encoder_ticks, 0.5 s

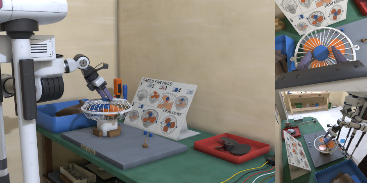R joints -101 83 78 118 98 68 -12, 681 287 216, 59 -4 -81, -8 -100 0, 68. Torso joints 668. Base. Camera -232 -1105 530, 61 77 -17, 78 -62 0
896,2990,2935,3388,3163,2827,1916,68,668,0,0,2048

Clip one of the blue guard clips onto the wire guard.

918,3017,2911,3384,3151,2842,1879,37,668,0,0,2048
